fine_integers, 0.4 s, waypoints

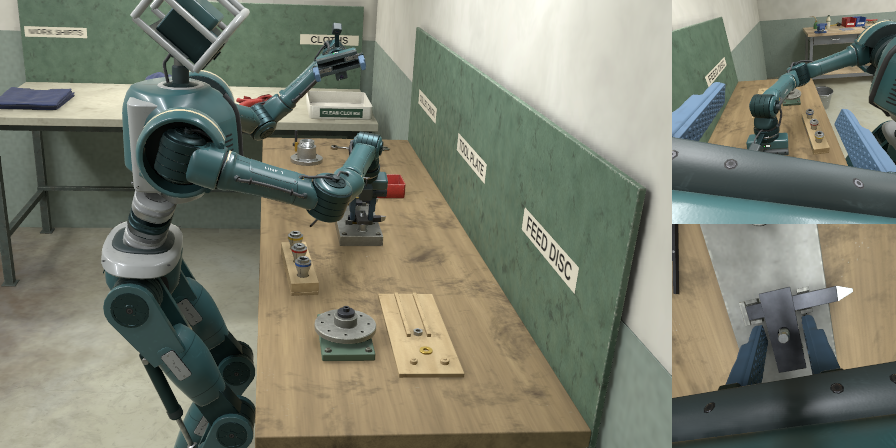R 466 105 61, 1 28 -96, 100 0 1, 36. L 412 270 399, -2 -100 -7, -96 4 -28, 110. Base. Camera 215 -1731 758, 9 93 -36, 100 -9 4
46568,10475,6132,-20758,-20695,-3053,3571,41178,27009,39882,10805,-14862,13615,11000,0,0,0

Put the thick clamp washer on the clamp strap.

46838,8080,10380,-21361,-20166,-3114,3984,41181,27026,39907,10803,-14862,13617,11000,8,0,-1
